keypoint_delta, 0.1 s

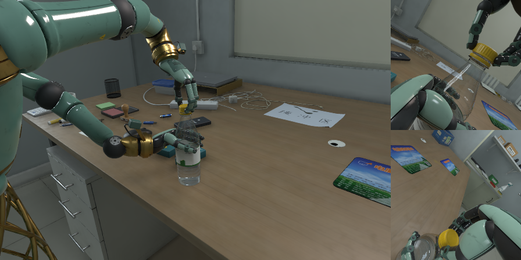R -33 206 625, 0 100 -1, 59 -1 -81, 25, tips 13 19 104, 19 57 106, 5 56 105. L -10 304 619, 94 17 -31, -32 1 -95, 44, tips 12 -4 106, 16 -66 105, 1 -55 108. Camera 421, -2 40 92, 100 4 0

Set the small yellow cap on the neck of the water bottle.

R501501499495500506502501499t501497500i500502500m500502500 L500503500504501513495502485t498471499i501509500m502520492
